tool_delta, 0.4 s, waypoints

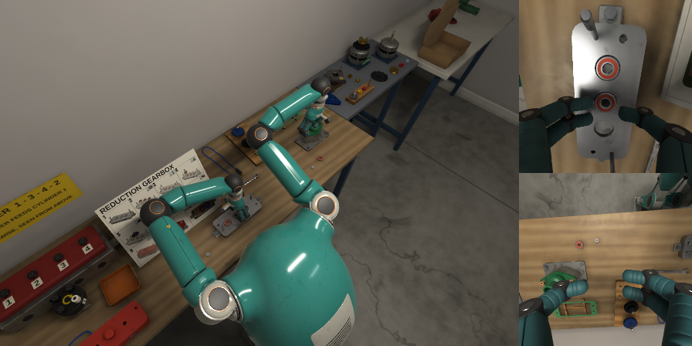R 239 938 906, 0 100 0, -73 0 -68, 42, tips 0 -30 130, 12 29 131, -12 29 131. L -75 1158 622, 1 100 0, -69 1 72, 31, tips 0 25 130, 12 -24 131, -12 -23 131. Base. Camera 1195, 2 81 59, 100 -2 0

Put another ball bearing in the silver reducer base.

R500500500t500500500i500500500m500500500 L500500500500500500484t500492500i500510500m500508500
